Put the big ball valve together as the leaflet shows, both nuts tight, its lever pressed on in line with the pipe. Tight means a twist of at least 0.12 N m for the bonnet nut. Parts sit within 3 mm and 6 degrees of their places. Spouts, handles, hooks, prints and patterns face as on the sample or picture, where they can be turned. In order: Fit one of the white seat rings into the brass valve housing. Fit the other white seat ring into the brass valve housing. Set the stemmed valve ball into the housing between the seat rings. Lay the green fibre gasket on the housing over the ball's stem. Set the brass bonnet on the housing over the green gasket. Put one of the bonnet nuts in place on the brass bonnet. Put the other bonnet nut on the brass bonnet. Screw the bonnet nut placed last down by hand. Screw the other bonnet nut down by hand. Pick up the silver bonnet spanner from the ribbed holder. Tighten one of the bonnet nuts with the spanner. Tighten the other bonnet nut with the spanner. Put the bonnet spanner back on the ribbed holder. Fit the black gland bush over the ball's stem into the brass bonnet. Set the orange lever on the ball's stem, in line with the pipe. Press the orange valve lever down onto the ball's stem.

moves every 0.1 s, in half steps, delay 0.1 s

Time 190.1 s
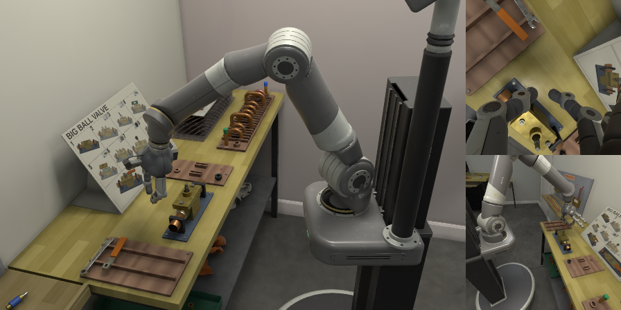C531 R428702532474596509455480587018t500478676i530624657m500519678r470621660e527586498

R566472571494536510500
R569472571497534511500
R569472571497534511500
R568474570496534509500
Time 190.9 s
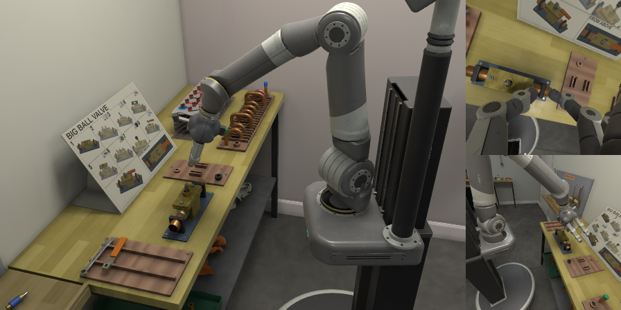C531 R459690563464591518510484598018t500478676i530624657m500519678r470621660e561577513

R567478572496536509500
R565488569497536511500e561506518
R555520560496530509500
R544550549497524506500
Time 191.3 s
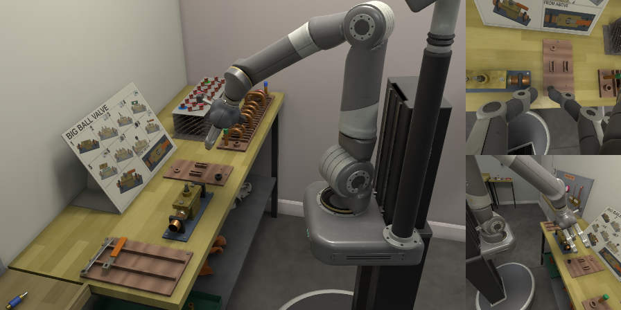C531 R474685579462589525538490592018t500478676i530624657m500519678r470621660e577578519

R522550527499514503500
R507536508
R501528502
R500528500
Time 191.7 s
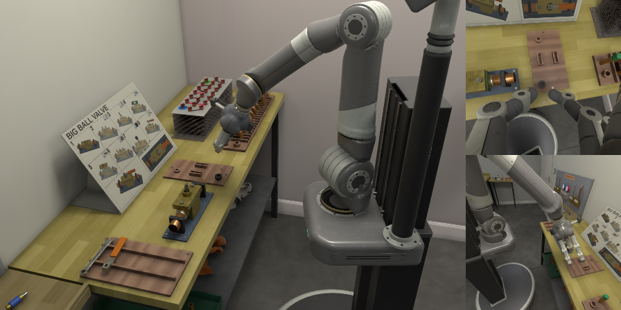C531 R480695585462588528548493587018t500478676i530624657m500519678r470621660e572577518

R500528500
R500526500
R500526500
R501526502
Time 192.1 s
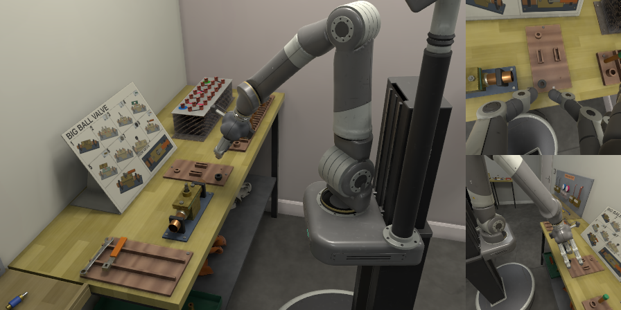C531 R480701585462588528548493587018t500478676i530624657m500519678r470621660e564577516

R501528502
R501530502
R501530502
R500528500e462506499
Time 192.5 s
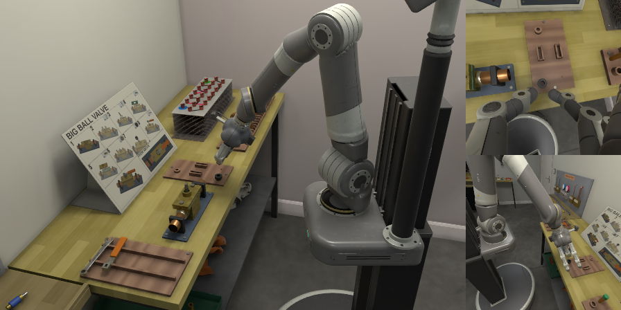C531 R481708586462588528548493587018t500478676i530624657m500519678r470621660e552578511

R499530498e466506501
R499530498e473506509
R501526502
R501516502
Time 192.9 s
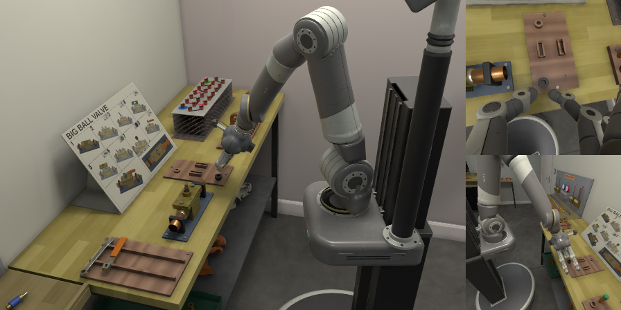C531 R480714585462588528548493587018t500478676i530624657m500519678r470621660e545580512

hold
hold
hold
R497508502t500497500m500504500
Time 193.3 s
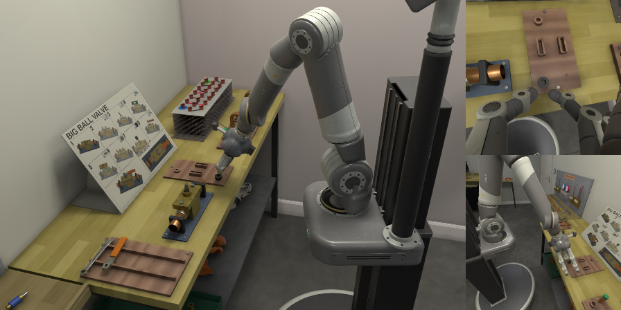C531 R481716586462588528548493587018t500478676i530624657m500519678r470621660e543580513

R491518505t500489500m500511500
R487530510500502500500t500490500
R485538513
R485538513
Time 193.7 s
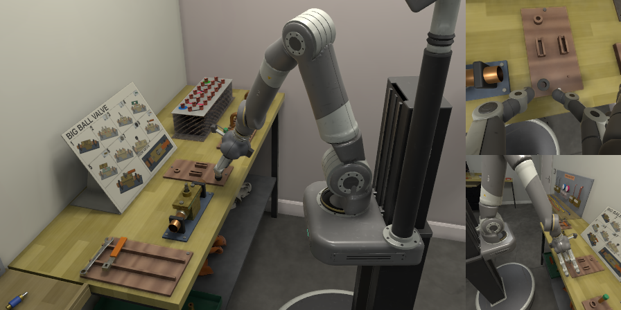C531 R479720587462588528549493587033t500471676i530624657m500527678r470621660e537582515

R485530511501500502500
R490522506
R493516504
R495508503
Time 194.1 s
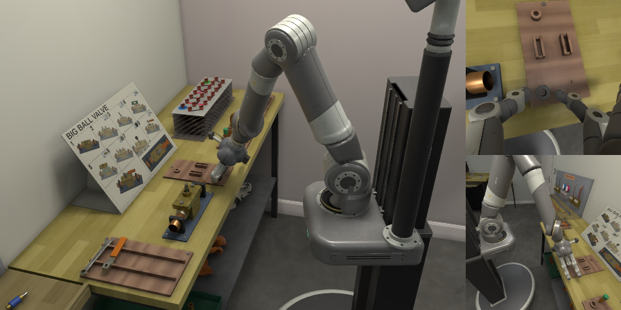C531 R476728589462588529549493587039t500468676i530624657m500530678r470621660e528586519

hold
hold
hold
hold
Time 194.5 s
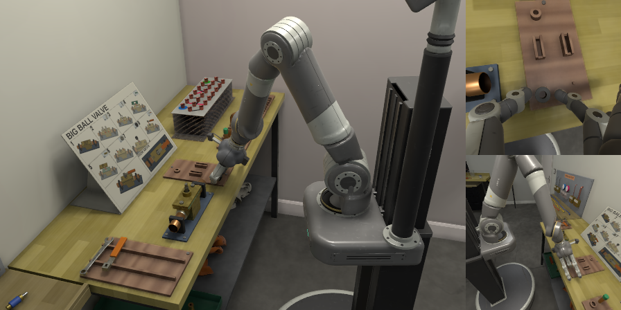C531 R475729590462588529549493587039t500468676i530624657m500530678r470621660e526587519

Rt500505500m500495500r500504497
hold
Rt500505500m500495500
Rt500505500m500495500
Rt500505500m500495500
